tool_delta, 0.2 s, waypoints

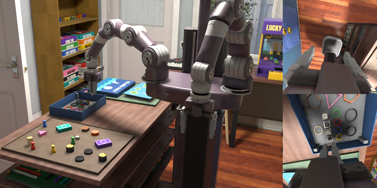R -282 657 1839, 0 100 0, -93 0 37, 15. L 211 524 1053, 0 100 0, -92 0 39, 94. Base. Camera 738, 1 34 94, 100 -2 0

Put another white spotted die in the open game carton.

R500501517499501500485 L500500500 B500500501
